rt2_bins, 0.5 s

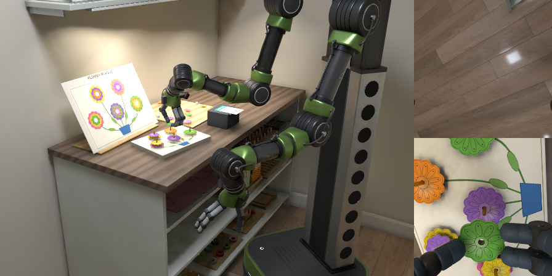R 545 -260 889, 1 -4 -100, -37 93 -4, 29, tips 0 -23 129, 12 22 130, -12 22 130. L 566 326 765, 32 -11 -94, -95 -7 -31, 126, tips 0 75 145, 12 -74 147, -12 -74 147. Base. Camera 1011 1373 1538, -33 -86 -39, -94 35 1

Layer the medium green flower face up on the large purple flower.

0 120 127 113 127 128 128 227 128 128 128 128 128 128 128 128 128 128 128 128 128 128 128 0 128 128 128 128 128 128 128 128 128 128 128 128
